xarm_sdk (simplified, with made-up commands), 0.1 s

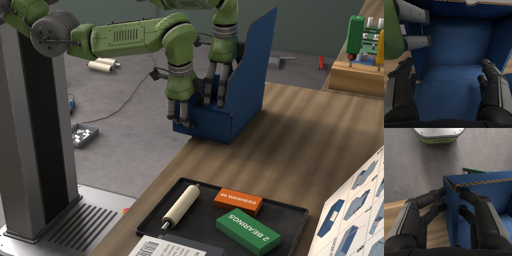R 467 -101 792, 2 21 -98, 9 97 21, 4, tips 18 -9 142, 18 11 143, -18 11 143, -18 -8 142. L 547 -33 866, 2 9 -100, 9 99 9, 126, tips 19 72 147, 18 -74 147, -18 -74 147, -18 74 146. Base. Camera 933 -1233 1409, -33 82 -46, 93 38 1
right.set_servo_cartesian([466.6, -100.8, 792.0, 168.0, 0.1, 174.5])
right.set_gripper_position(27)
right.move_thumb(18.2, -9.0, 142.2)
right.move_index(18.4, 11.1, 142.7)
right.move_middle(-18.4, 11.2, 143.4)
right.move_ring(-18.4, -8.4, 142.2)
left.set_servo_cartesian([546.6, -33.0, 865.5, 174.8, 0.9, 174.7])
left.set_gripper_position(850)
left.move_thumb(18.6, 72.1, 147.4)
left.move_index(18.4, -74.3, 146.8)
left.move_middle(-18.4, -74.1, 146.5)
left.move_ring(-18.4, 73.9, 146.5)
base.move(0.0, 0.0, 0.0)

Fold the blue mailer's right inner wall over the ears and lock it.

right.set_servo_cartesian([466.7, -100.4, 792.2, 167.9, 0.2, 174.5])
right.set_gripper_position(0)
right.move_thumb(18.2, 1.0, 137.1)
right.move_index(18.4, -6.9, 133.7)
right.move_middle(-18.4, -10.8, 131.4)
right.move_ring(-18.4, 12.6, 130.2)
left.set_servo_cartesian([546.4, -34.2, 863.2, 175.1, 1.1, 174.7])
left.move_thumb(18.6, 74.1, 146.9)
left.move_index(18.4, -74.2, 147.0)
left.move_middle(-18.4, -74.0, 146.7)
left.move_ring(-18.4, 73.9, 146.6)
base.move(0.0, -0.1, 0.0)
